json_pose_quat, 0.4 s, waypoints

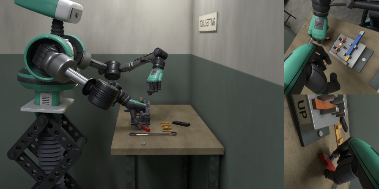R 423 -57 14, 25 -51 -82, 90 45 0, 11, tips 15 28 125, 15 65 125, 7 43 74, -10 41 66, -21 39 59. L 479 146 131, 8 15 -99, 42 89 17, 12, tips 18 -28 106, 18 -66 108, 6 -43 74, -10 -40 66, -22 -39 59. Base. Camera 374 -1639 442, 3 98 -17, 100 -3 0
{"right": {"position": [0.423, -0.057, 0.014], "rotation": [0.255, 0.502, 0.811, -0.160], "gripper": 0.011, "thumb": [0.015, 0.028, 0.125], "index": [0.015, 0.065, 0.125], "middle": [0.007, 0.043, 0.074], "ring": [-0.010, 0.041, 0.066], "little": [-0.021, 0.039, 0.059]}, "left": {"position": [0.479, 0.146, 0.131], "rotation": [0.020, 0.217, 0.972, 0.083], "gripper": 0.012, "thumb": [0.018, -0.028, 0.106], "index": [0.018, -0.066, 0.108], "middle": [0.006, -0.043, 0.074], "ring": [-0.010, -0.040, 0.066], "little": [-0.022, -0.039, 0.059]}, "base": [0.000, 0.000, 0.000]}

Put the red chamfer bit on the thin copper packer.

{"right": {"position": [0.423, -0.057, 0.007], "rotation": [0.255, 0.499, 0.813, -0.158], "gripper": 0.012, "thumb": [0.015, 0.028, 0.124], "index": [0.016, 0.065, 0.125], "middle": [0.006, 0.043, 0.075], "little": [-0.022, 0.039, 0.059]}, "left": {"position": [0.480, 0.146, 0.131], "gripper": 0.013, "index": [0.017, -0.066, 0.108], "middle": [0.006, -0.044, 0.074], "ring": [-0.010, -0.040, 0.065], "little": [-0.021, -0.040, 0.058]}, "base": [0.000, 0.000, -0.001]}
